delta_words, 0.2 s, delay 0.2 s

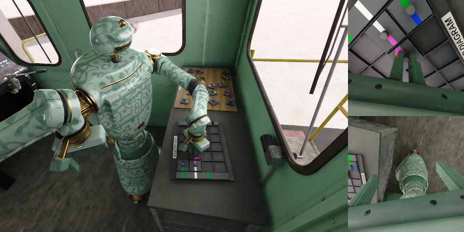R -247 412 249, 0 100 1, -96 1 -28, 110. L 63 625 406, -1 100 0, -56 0 83, 11. Base. Camera 662, -3 69 72, 100 5 0

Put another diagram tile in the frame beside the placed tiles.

R right 0 L right 1 down 1 tipaway 0 open 19 B500500500
